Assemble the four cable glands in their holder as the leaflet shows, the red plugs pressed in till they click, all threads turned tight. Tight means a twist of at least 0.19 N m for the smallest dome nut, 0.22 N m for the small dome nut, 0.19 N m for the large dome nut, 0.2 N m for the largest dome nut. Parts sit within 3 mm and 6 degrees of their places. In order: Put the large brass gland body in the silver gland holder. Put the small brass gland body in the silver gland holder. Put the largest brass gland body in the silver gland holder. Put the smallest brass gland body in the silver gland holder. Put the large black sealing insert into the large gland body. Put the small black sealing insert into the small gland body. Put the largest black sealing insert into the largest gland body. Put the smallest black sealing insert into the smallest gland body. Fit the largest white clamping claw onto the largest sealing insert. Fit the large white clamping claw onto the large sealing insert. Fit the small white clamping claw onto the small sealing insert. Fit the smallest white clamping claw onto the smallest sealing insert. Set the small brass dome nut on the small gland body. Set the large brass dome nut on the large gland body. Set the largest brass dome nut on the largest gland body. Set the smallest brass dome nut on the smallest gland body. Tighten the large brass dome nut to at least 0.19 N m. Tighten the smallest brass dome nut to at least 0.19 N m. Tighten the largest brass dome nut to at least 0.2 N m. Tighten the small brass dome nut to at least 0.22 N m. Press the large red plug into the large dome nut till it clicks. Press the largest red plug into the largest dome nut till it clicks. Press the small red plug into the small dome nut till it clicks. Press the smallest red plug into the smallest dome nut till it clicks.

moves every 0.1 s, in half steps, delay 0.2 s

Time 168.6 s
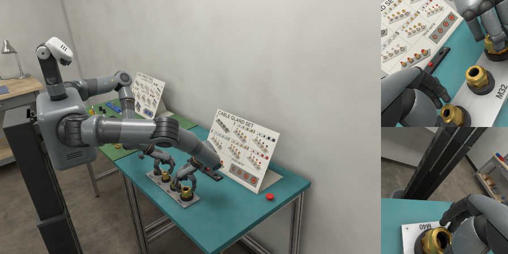C528 R472727533499600501400499492049t516514624i526579625m506579625r487540567e466624483 L445728570499600500407499463033t517478624i526429625m506428624r487460567e399630631

R499498502498402499500 L499502498504404501500
R498498501498438499500 L498500499502440501500
R498500501498476499500 L496500499502478501500
hold
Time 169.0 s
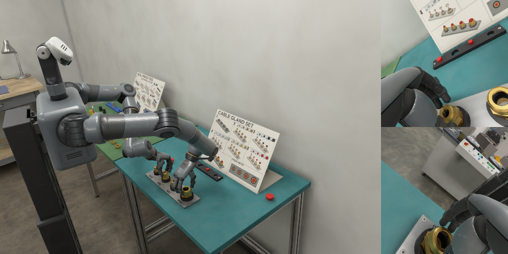C528 R472727533499600501430500429049t516514624i526579625m506579625r487540567e465621495 L445728570499600500454500411033t517478624i526429625m506428624r487460567e402642622

hold
R501500498t500503500i500497500m500497500 Lt500497500i500502500m500502500
R498502499500502500500t500505500i499494500m500495500 L500502500t500495500i500504500m500504500e505494497
Rt500505500m500495500 L500502500500502500500t500495500i500504500m500504500
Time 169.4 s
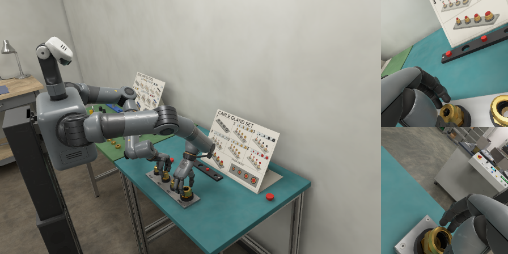C528 R472727533499600501433500426049t516514624i526579625m506579625r487540567e465621495 L445728570499600501457500410033t517478624i526429625m506428624r487460567e402643622

R498500499500504500500t500501500i499494500m500494500 L500500500500506500500t500495500i500504500m500504500
R500500500500518500500t500502499i500498499m500498499 L500500500500518500500t500501500i500499500m500504500
R500500500500536500500t501509499i500496499m500497499r500500498 L500500500500536500500i500499500m500505500
R500502500500564500500t502516498i500494499m500495498r500500497 L500502500500564500500t500495499i500503500m500501500e492460529
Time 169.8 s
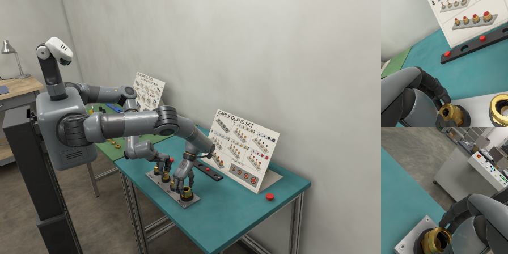C528 R472728533499600500431500428041t516516624i526574625m506574625r487540567e465622494 L445728570499600501454501411026t517475624i525432625m506433624r487460567e402641622

R498504499500588500500t502517497i500493499m500493498r500500497 L502504499498588499500t501488497i499506499m500502499r500500498
R498506499500598500500t501517497i499492499m500492498r500500497e504506435 L501504498498598499500t501482496i499508498m500504498r500500497e477438544
R498506499500600500500r500500497 L500502500498600499500t501482495m500506497r500500497
R500506500500602500500r500500497 L500504500498602499500r500500497e474444534
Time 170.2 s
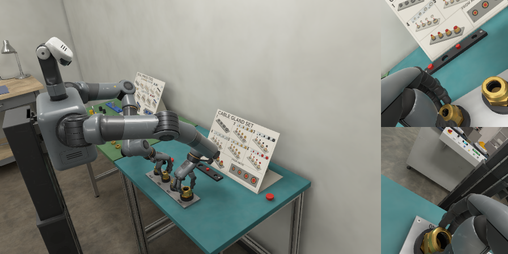C528 R472727533499600500407499465039t517518623i526573625m506574624r487540564e466624487 L445729570499600501421500439025t517475624i525433625m506434625r487460566e400634628

R499506502500602500500r500500497 L502504501498602499500t502484496r500500497
R499506502502602501500 L502502501499602502500r500500497
R500506500502602499500r500501498 L502502501499602502500m500507498r500500497e480476519
R502506501500600500500 L502502499498602499500
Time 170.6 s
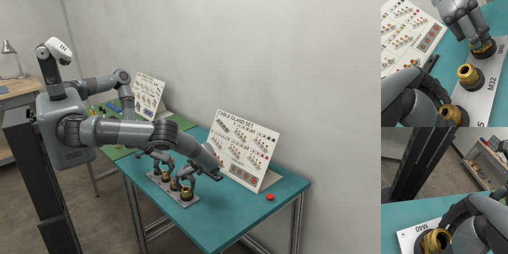C528 R472727534499600500408500539038t516518623i526573625m506573624r487540560e465623470 L445729570500600501401500510023t516473623i525433624m506434624r487460562e395622635

R502506501500602500500 L502504501498602499500r500499497
R502506501500602500500r500501498 L502504501498600501500
R502506501500600500500 L502504501499600502500
R502506501500602500500 L502504499499602502500r500499499
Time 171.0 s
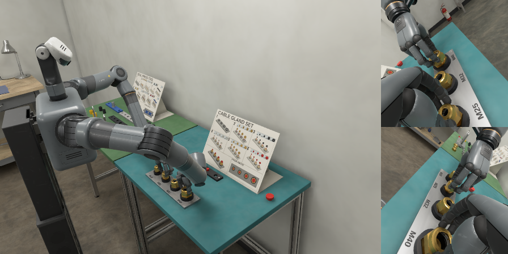C528 R472727534499600500469500595038t516518623i526572625m506573624r487541558e459620450 L445729570501600502443499582023t516473623i525433624m506434624r487459558e391621638

R502506501500602500500 L502504499499602504500
R502506499498602499500 L501504498499602504500
R502506499498600499500 L501504498498600501500
R502506501498602499500 L501504498499602502500
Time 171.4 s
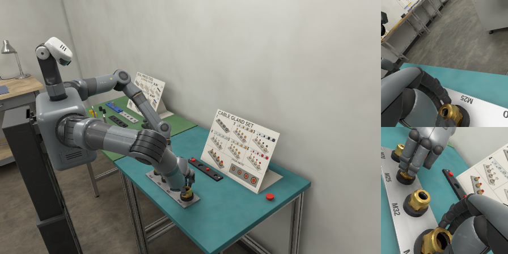C528 R472728534499600501544500590038t516518623i526572625m506573624r487542556e457620446 L445729570500600501516499599023t517473623i525433624m506434624r487458557e400625630

R501506498498602499500 L501504496499602502500
R501506496498602499500e516552548 L501504496499602502500
R501506498498594499500 L501504496501594502500
R499506498498558499500 L499504498502558501500
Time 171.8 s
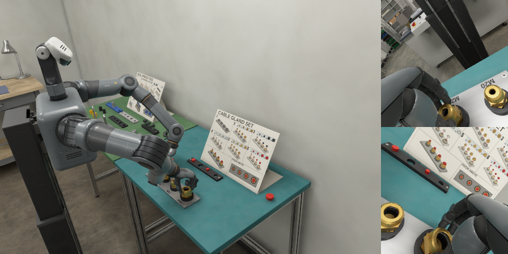C528 R472728534499600501594501534038t516518623i526572625m506573624r487542556e459629452 L445729570500600500580500560023t517473623i525433624m506434624r487458557e411628615

R499506498498520499500 L499504498502522501500
R499506498498504499500
hold
hold
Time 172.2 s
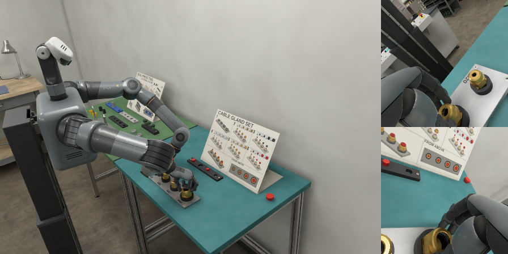C528 R472728534499600501600501500038t516518623i526572625m506573624r487542556e460633456 L445729570500600501596500528023t517473623i525433624m506434624r487458557e413628609

R499502498t502513498i500495499m500495499r500501500 L501500498t502488497i500505499m500505498r500499500
R499500498t501504500i500498500m500498500 L501496498499498502500t501496499i500502499m500502499
R498500499500486500500t500499500i500501500m500501500r500499500e502484494 L501496498498484499500t500501500i500499500m500499500r500501500
R498500499500464500500t499499500i500501500r500499500 L501498498498464499500t500501500i500499500m500499500r500501500
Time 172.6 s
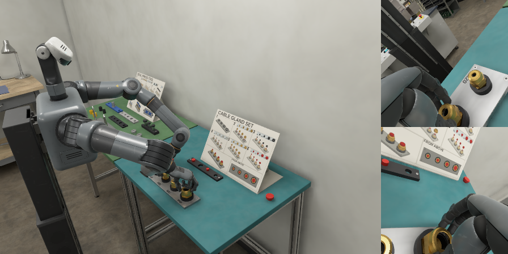C528 R472728534500600500600500499039t516518623i526573625m506574624r487542556e460633456 L445729570500600501596500528023t517473623i525433624m506434624r487458557e414628609

R498500499500434500500t499499500i500502500m500502500 L501498498500436500500t500502500i500498500m500498500
R498500499500410500500t499498500i500502500m500503500 L498500499500412500500t500502500i500498500m500498500
R498500499500398500500t500496500i500503500m500503500e483454456 L498500499500400500500t500503500i500497500m500497500
R498498499500396500500t500498500i500503500 L498500499500396500500i500498500
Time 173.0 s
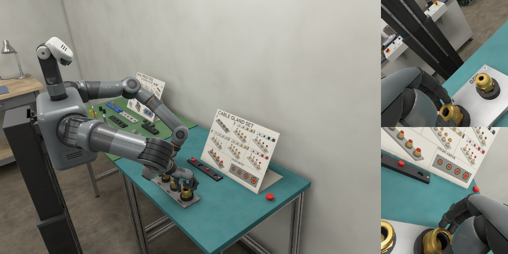C528 R472728534499600500597500525043t516516624i526575625m506575624r487542556e459629452 L445728570499600501585500552027t517475624i525431625m506432624r487458557e411628615

R498498499499396502500i500503500m500501500r500500502 L500500500498398499500m500498500r500501502
R500500500501396502500m500501500r500499505 L499500502499396498500r500501505e443482563
R500498500502396501500t501501500m500501500r500499505 L498500499499396498500r500500507
R499500498502394501500m500501500r500499506 L498498499500398500500r500501506
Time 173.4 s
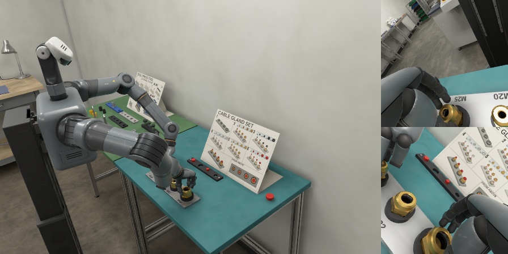C528 R472728534500600499545501590049t516513624i526579625m506578624r487542558e457620445 L445729570499600501517499599033t517478623i526429625m506429624r487459558e397625633

R501498498499394502500r500500505 L501498498500398500500r500500505
R501500498499396502500r500500504 L501500498499396498500
R502500501499398502500 L501500498499398498500
R499500502499396502500 L501498498501398498500
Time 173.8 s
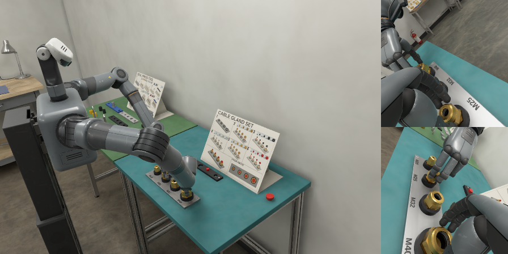C528 R472728533500600500478500598049t517514624i526579625m506579624r487540564e459619451 L445729570499600501451498587033t517478623i526429625m506429624r487460565e392620638

R499498502500396500500 L500500500501396498500e519516485
R500500500500396500500 L498502501502396501500e511542491
R499500502498396499500 L498502501502398501500
R499500502498396499500 L498502499502398501500e528558468
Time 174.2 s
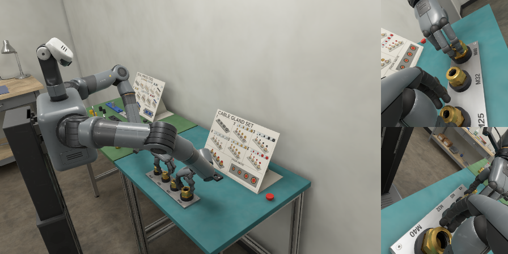C528 R472728533500600501412499547049t517514624i526579625m506579624r487540566e465622470 L445728570500600500402500519033t517478624i526429625m506429624r487459566e394621636

R501498502498396499500 L499500498502398499500
R502498501498396499500 L499500498504398499500e530566452
R500500500498396499500 L499500498504398501500
R500500500498404499500 L499500498502406501500e518562451
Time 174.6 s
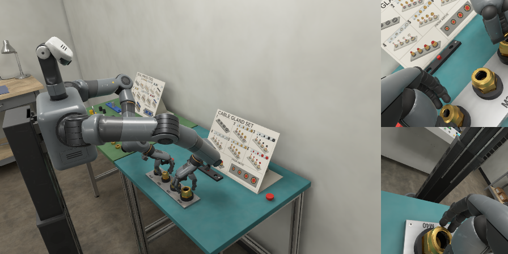C528 R472728533500600501404500473049t517514624i526579625m506579624r487540566e466623488 L445729570500600500416499446033t517478624i526429625m506429624r487459566e399635628

R499498502498440499500 L499500498502440501500
R498498501498476499500
hold
R500500500
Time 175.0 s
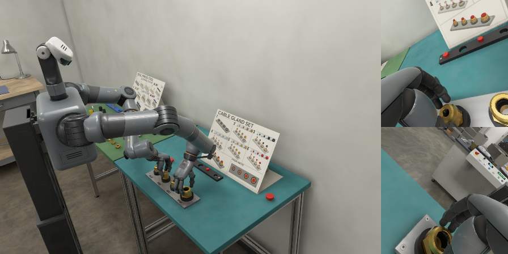C528 R472728534499600501431500427049t517514624i526579625m506579624r487540566e465621496 L445728570499600500456500410033t517478624i526429625m506429624r487459566e401643622

Rt500503500i500497500m500498500 Lt500497500i500502500m500503500
R498500499t500505500i499494500m500495500 Lt500495500i500504500m500505500
R497502497500502500500t500505500 L499502502t500495500i500504500m500505500
Rt500505500i499494500m500495500 L500502500500502500500t500496500i500504500m500505500
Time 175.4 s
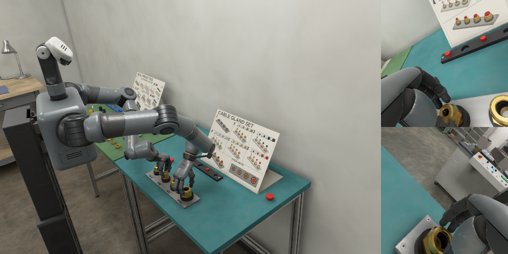C528 R472728533499600500433500426048t517514624i526578625m506579624r487540566e465621496 L445728570499600501457500410032t517478624i526429624m506429624r487459566e402643622

R500500500500506500500t500502500i500498500m500499500 L500502500500506500500t500501500i500499500m500505500
R500500500500518500500t501509499i500496499m500497499r500500499 L500500500500518500500t500496499i500501499m500501499
R500502500500536500500t502515497i499493498m500495498r500500497 L500502500500536500500t501490498i500504499m500503498r500500498
R500502500500564500500t502517497i499492498m500494498 L501502498500564500500t501487497i500505499m500503498r500500497e494458527
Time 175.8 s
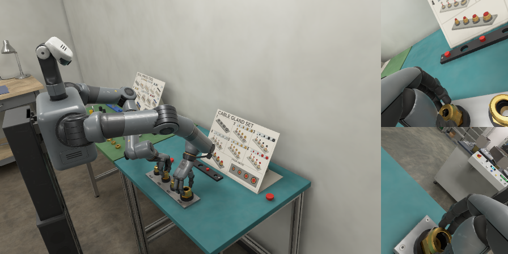C528 R472728533499600500430500428041t516517624i526574625m506574625r487540566e465621495 L445729570499600501454501411026t517476624i525432625m506435625r487459566e401642623

R498504499500588500500t502517496i499491498m500492498r500500497 L501502498500588500500t501491498
R498504499502600501500t502517497r500500497 L500502500498600499500t501490497m500505498r500500497e477436545
R498504499502602501500t503517497 L500504500498602499500t501489497i500505499r500500497
R500504500500602500500r500500497 L500504500500602500500t501487497i500506499m500506498r500500497e473442536
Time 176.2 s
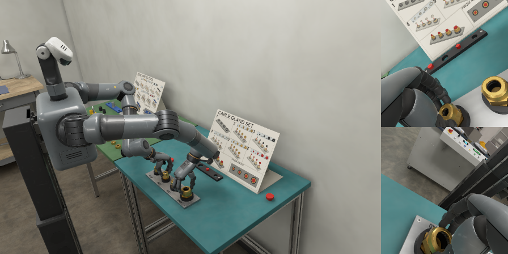C528 R472728533500600500407500464039t516518623i526573625m506574624r487540563e466624488 L445729570499600502421501439024t517474623i525433624m506434624r487459564e400635628

R500504500500600500500 L500504500499600502500t501485497m500507498r500500497
R500504500502602501500r500501497 L501504498498602501500e477460523
R501504498502602501500 L501502498498602501500r500499497
R501504498500602500500 L500504500499602502500t502485496
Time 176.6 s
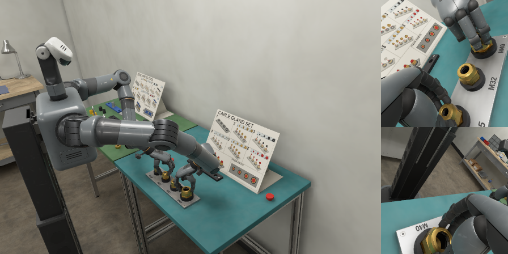C528 R472728534500600500408500539039t516518623i526573624m506573624r487541559e465624470 L445729570500600502401500511024t517474623i525433624m506434624r487459560e395622636

R500504500500600500500r500501499 L500504500498600501500
R500504500502602501500 L500504500498602501500i500506498r500499499
R500504500502602501500 L500504500499602502500
R500504500500602500500 L500504500499602502500
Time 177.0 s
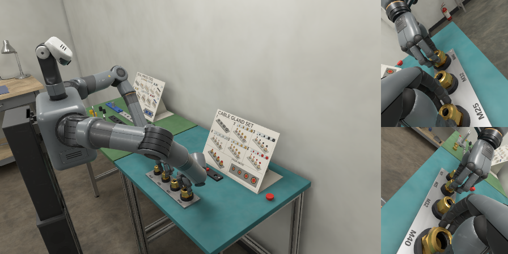C528 R472728534500600500469500595039t516518623i526573624m506573624r487542557e459621450 L445729570500600501443499582023t517473623i525433624m506434624r487458557e392621638

R500504500500602500500 L498504499499602502500
R500504500500600500500 L498504499499600502500
R500504500500602500500 L500504500499602502500
R500504500498602499500 L500504500499602502500
